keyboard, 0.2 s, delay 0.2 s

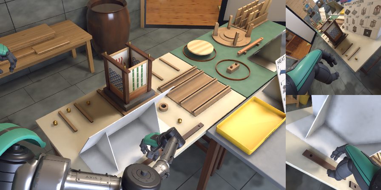R 35 936 653, -1 100 -1, -66 0 75, 38, tips 15 21 125, 24 73 125, 6 73 125, -10 40 66, -21 39 60. L -565 659 877, 0 100 0, -89 0 -45, 24, tips 15 -27 124, 24 -66 126, 6 -66 125, -10 -41 66, -22 -39 60. Base. Camera 980, 0 67 74, 100 -1 0

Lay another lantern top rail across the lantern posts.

R> a1 f5 L> x1
